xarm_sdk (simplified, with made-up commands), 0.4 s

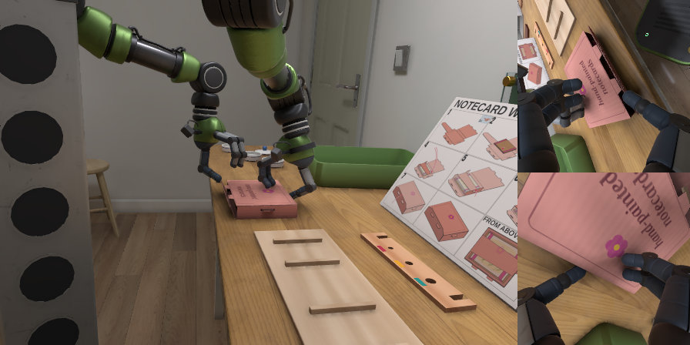R 393 -3 23, -8 27 -96, -29 91 29, 46, tips 0 -32 129, 12 30 130, -12 31 131. L 302 82 63, 6 -68 -73, -23 70 -67, 53, tips 0 34 133, 12 -36 135, -12 -36 136. Base. Camera -198 -629 307, 62 74 -26, 78 -63 5
right.set_servo_cartesian([392.7, -3.2, 23.2, 163.4, 0.4, -162.4])
right.set_gripper_position(307)
right.move_thumb(0.0, -31.8, 129.0)
right.move_index(11.5, 30.2, 130.2)
right.move_middle(-11.5, 31.4, 130.6)
left.set_servo_cartesian([302.0, 81.9, 63.2, -137.5, -6.5, -167.7])
left.set_gripper_position(357)
left.move_thumb(0.0, 34.3, 133.5)
left.move_index(11.5, -35.9, 135.4)
left.move_middle(-11.5, -35.8, 135.5)
base.move(0.0, 0.0, 0.0)

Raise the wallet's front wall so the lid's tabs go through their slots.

right.set_servo_cartesian([391.5, -3.5, 17.0, 164.0, 0.2, -162.4])
right.set_gripper_position(324)
right.move_thumb(0.0, -31.7, 128.9)
right.move_index(11.5, 33.4, 133.2)
right.move_middle(-11.5, 32.5, 132.6)
left.set_servo_cartesian([313.3, 73.2, 59.9, -137.0, -6.3, -168.0])
left.set_gripper_position(354)
left.move_thumb(0.0, 34.1, 134.6)
left.move_index(11.5, -35.3, 135.0)
left.move_middle(-11.5, -35.1, 135.0)
base.move(0.2, -0.1, 0.0)
